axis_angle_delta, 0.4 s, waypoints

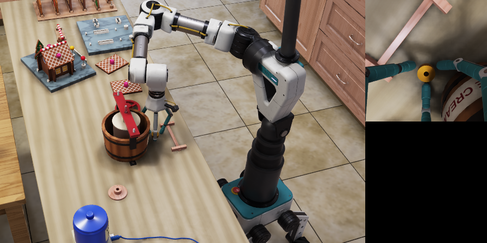R 482 -154 17, 0 0 -100, 100 1 0, 39, tips 0 -26 200, 22 13 200, -23 13 200. Base. Camera 1202 1118 1435, -41 -61 -68, -86 50 6

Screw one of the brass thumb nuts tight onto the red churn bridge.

position: 0.0 0.0 -0.1; rotation: 0.05 -1.00 -0.02 0.1; gripper: 2.3; thumb: 0.0 0.7 0.0; index: -0.5 -0.4 0.0; middle: 0.6 -0.3 0.0
